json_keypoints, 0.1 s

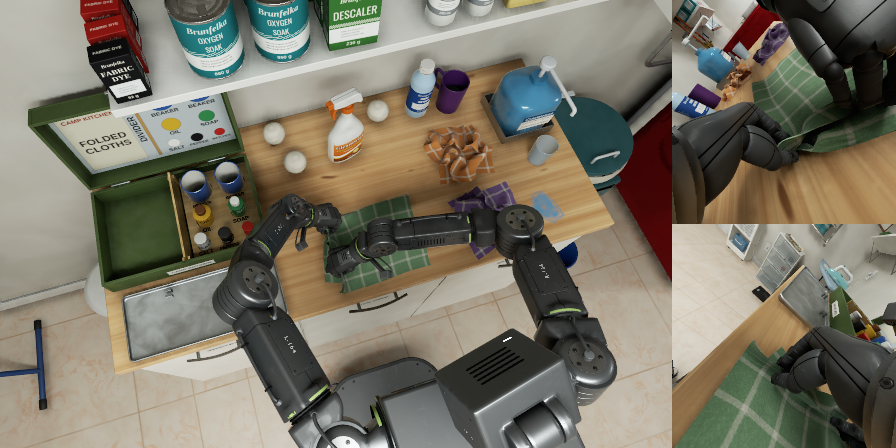R 441 92 914, 0 1 -100, 4 100 1, 1, tips 12 30 105, 18 43 106, 3 44 104, -11 39 103, -23 40 92. L 565 84 913, 0 -1 -100, -3 100 -1, 3, tips 13 -27 105, 18 -42 105, 3 -43 105, -11 -39 103, -23 -39 92. Base. Camera 141 207 2077, 35 -12 -93, -29 -96 1
{"right": {"points": [441.3, 90.8, 1034.0, 440.9, 82.0, 913.8, 441.8, 102.8, 914.1], "thumb": [12.5, 30.2, 104.7], "index": [17.6, 42.8, 105.7], "middle": [3.2, 44.3, 104.4], "ring": [-11.0, 39.3, 102.7], "little": [-23.2, 40.0, 92.0]}, "left": {"points": [564.7, 85.3, 1033.0, 564.8, 94.9, 912.8, 565.5, 72.2, 913.2], "thumb": [13.3, -27.1, 105.2], "index": [17.8, -41.5, 105.2], "middle": [3.1, -43.2, 104.9], "ring": [-10.9, -38.6, 102.6], "little": [-23.5, -39.4, 91.9]}, "base": [0.0, 0.0, 0.000]}

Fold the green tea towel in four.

{"right": {"points": [441.6, 90.2, 1030.3, 441.0, 81.7, 910.2, 441.8, 101.6, 910.5], "thumb": [13.6, 42.9, 100.5], "index": [16.9, 34.7, 102.7], "middle": [3.2, 44.0, 104.3], "ring": [-10.8, 38.4, 102.3], "little": [-23.1, 40.0, 92.0]}, "left": {"points": [565.3, 86.3, 1029.2, 565.2, 94.7, 909.1, 565.9, 74.7, 909.3], "thumb": [13.3, -44.1, 100.2], "index": [16.8, -36.6, 103.2], "middle": [3.3, -40.9, 104.2], "ring": [-10.8, -38.6, 102.6], "little": [-23.4, -39.3, 91.9]}, "base": [0.1, 0.3, 0.000]}
